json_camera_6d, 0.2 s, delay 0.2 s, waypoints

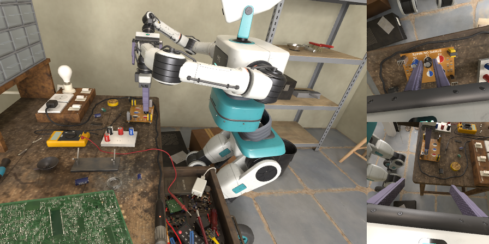R -200 -321 1123, -3 99 -12, -99 -4 -10, 128. L -172 -71 954, -9 85 51, 7 52 -85, 27. Base. Camera 486, 9 -85 -51
{"right": {"position": [-0.200, -0.321, 1.123], "rotation": [0.101, -0.118, -0.988, -0.994, -0.045, -0.096], "gripper": 0.128}, "left": {"position": [-0.172, -0.071, 0.954], "rotation": [0.994, 0.037, 0.104, 0.070, 0.518, -0.852], "gripper": 0.027}, "base": [0.000, 0.000, 0.000]}

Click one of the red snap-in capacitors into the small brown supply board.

{"right": {"position": [-0.201, -0.320, 1.123], "rotation": [0.101, -0.118, -0.988, -0.994, -0.045, -0.096], "gripper": 0.128}, "left": {"position": [-0.215, -0.056, 0.837], "rotation": [0.993, 0.038, 0.112, 0.075, 0.522, -0.849], "gripper": 0.027}, "base": [0.000, 0.000, 0.000]}
